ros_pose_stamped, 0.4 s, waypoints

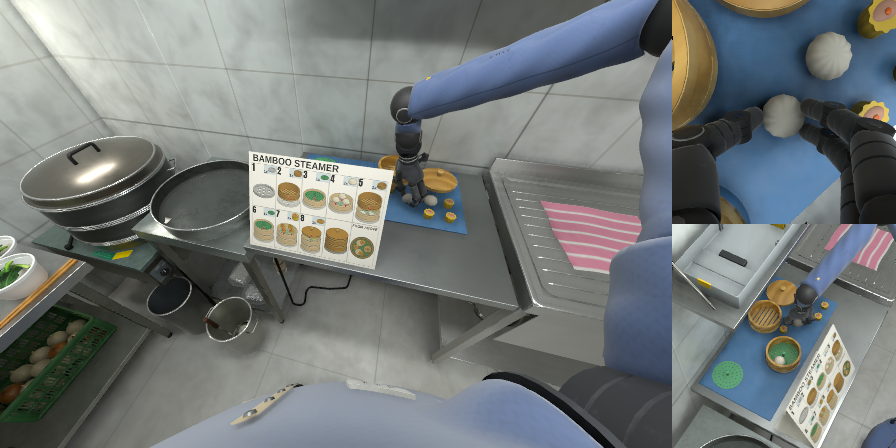R 771 -326 33, 5 -25 -97, -91 -42 7, 39, tips 0 -34 176, 15 27 178, -15 29 177. Base. Camera 135 -10 618, 66 -3 -75, -5 -100 0
pose: {position: {x: 0.7706, y: -0.3256, z: 0.0331}, orientation: {x: 0.837, y: -0.531, z: 0.089, w: 0.096}}
gripper: {position: 0.0391}
thumb: {thumb_x: 0.0000, thumb_y: -0.0339, thumb_z: 0.1761}
index: {index_x: 0.0152, index_y: 0.0269, index_z: 0.1775}
middle: {middle_x: -0.0152, middle_y: 0.0287, middle_z: 0.1775}
base: {forward: 0.0000, left: 0.0000, turn_left: 0.000}

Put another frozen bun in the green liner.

pose: {position: {x: 0.7727, y: -0.3169, z: 0.0637}, orientation: {x: 0.838, y: -0.529, z: 0.096, w: 0.097}}
gripper: {position: 0.0241}
thumb: {thumb_x: 0.0000, thumb_y: -0.0212, thumb_z: 0.1727}
index: {index_x: 0.0152, index_y: 0.0194, index_z: 0.1753}
middle: {middle_x: -0.0152, middle_y: 0.0207, middle_z: 0.1754}
